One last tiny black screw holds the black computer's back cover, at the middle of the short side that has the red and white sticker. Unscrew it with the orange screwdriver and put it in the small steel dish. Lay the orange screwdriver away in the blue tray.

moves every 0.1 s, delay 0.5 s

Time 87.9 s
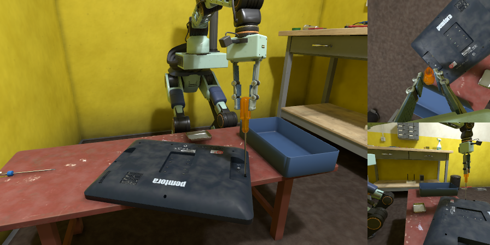C521 R545546410502599485418510556031e527467507

R498497500501505499500
R497494501501525496500
R497494503501547493500
R495496505501556492500
R496499506501557491500
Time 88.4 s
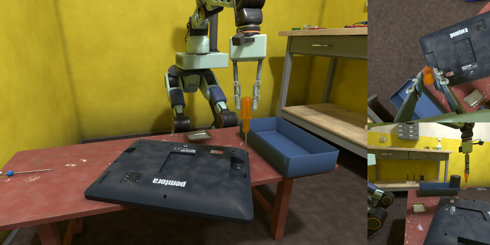C521 R546546410502599484404507528031e527469507

R497500507502558491500e494486505
R498500507502557491500
R499501507502558491500
R500499507501558491500
R501500507501558491500
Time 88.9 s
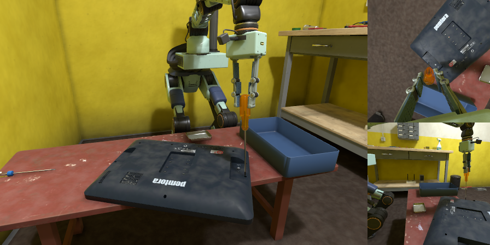C521 R544544411502599485437513577031e526465508

R503500506502557491500
R504500505502558491500
R504500504502559491500
R504499502501558491500
R504500501501557491500
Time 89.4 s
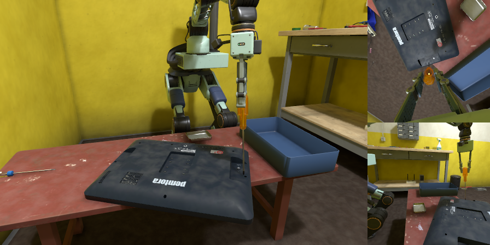C521 R543544415502599485543513590031e525456510

R505499500501558491500
R505499498501558492500
R504499496501558492500
R504499495501558491500
R502499495501558491500
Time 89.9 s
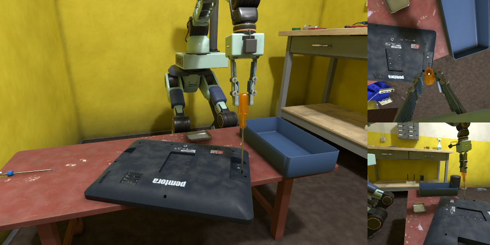C521 R545544417502599485600498502031e530453512

R501499494501559491500
R500499494501559491500
R498500495500557491500
R497499496500558491500
R496499496501553492500
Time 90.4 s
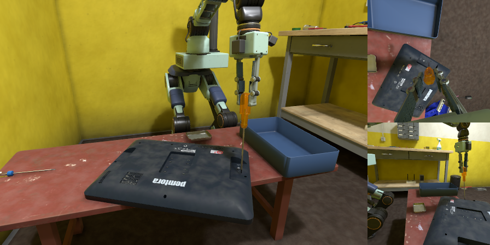C521 R547544416502599485546486412031e536455512

R498500497501533495500
R499500499
R500499500500502500500
hold
hold
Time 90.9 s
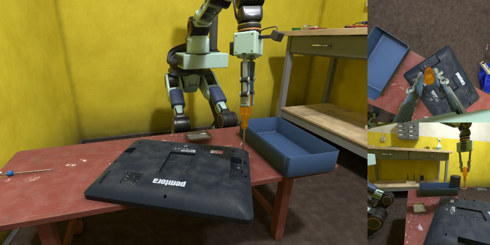C521 R547543413502599485439489421031e539460511

hold
hold
hold
hold
hold
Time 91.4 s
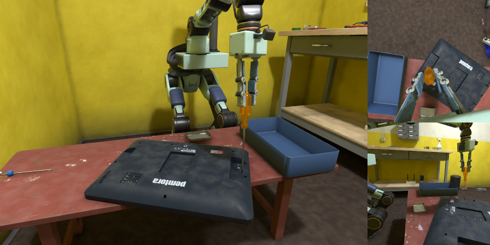C521 R546543412502599485419493442031e539462510

R504501495500498500500
R508502490500496500500
R506504493500495501500
R502504498500495501500
R501501500499496500500
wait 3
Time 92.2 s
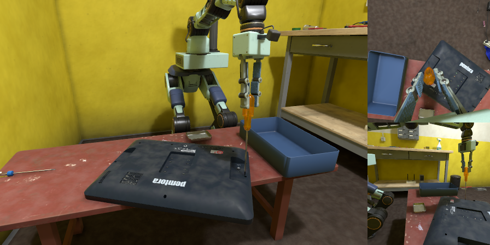C521 R548544410502599485421493439031e537469508

R499502500
R499503500
R499504500500499500500
R500503501500497501500
R501503501500490502500
